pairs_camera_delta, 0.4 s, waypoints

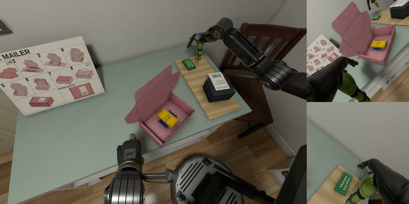R 234 -293 796, -1 49 87, -38 -81 45, 96, tips 15 -12 123, 23 102 126, 6 106 125, -10 41 66, -21 39 59. L -56 194 505, 0 49 87, 16 86 -48, 96, tips 15 13 123, 24 -104 125, 6 -106 126, -10 -40 66, -22 -39 60. Base. Camera 1471, 0 -49 -87

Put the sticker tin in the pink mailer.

R: position x=-4 y=+45 z=+86 rotation rx=+0.1 ry=+0.3 rz=-0.1 grip=-1 thumb thumb_x=+0 thumb_y=+1 thumb_z=+0 index index_x=+0 index_y=+4 index_z=-2 middle middle_x=+0 middle_y=+0 middle_z=+0 ring ring_x=+0 ring_y=+0 ring_z=+0 little little_x=+1 little_y=+0 little_z=+0 | L: position x=+0 y=+0 z=+0 thumb thumb_x=+0 thumb_y=+0 thumb_z=+0 index index_x=+0 index_y=-2 index_z=+0 middle middle_x=+0 middle_y=+0 middle_z=+0 ring ring_x=+0 ring_y=+0 ring_z=+0 little little_x=+0 little_y=+0 little_z=+0 | base forward=+0 left=+0 turn_left=+0.0
